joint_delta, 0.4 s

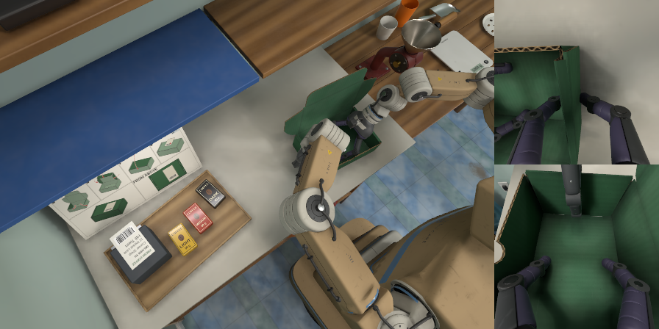R joints 91 25 -87 85 -56 12 161, 472 -34 867, 8 62 -78, 99 -13 1, 80, tips 0 -49 146, 0 48 146. L joints 111 6 -107 74 -68 18 64, 484 79 872, 12 -16 -98, 13 98 -14, 10, tips 0 11 144, 0 -15 146. Torso joints 397. Base. Camera 249 485 1874, 31 -22 -93, -57 -82 0

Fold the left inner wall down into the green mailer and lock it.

R494495492491499499495485t500505501i500500501 L503503502502499502500491t500484492i500535479 B500500500
